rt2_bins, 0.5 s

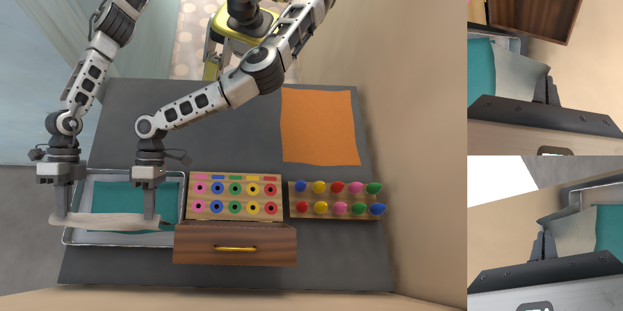R 796 -120 942, 84 36 -41, -38 -16 -91, 2. L 715 69 942, 84 36 -41, 38 16 91, 2. Base. Camera 719 278 1561, -34 -14 -93, -42 91 2

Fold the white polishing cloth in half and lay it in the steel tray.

0 128 127 120 127 131 128 251 126 128 119 127 131 128 252 128 128 128
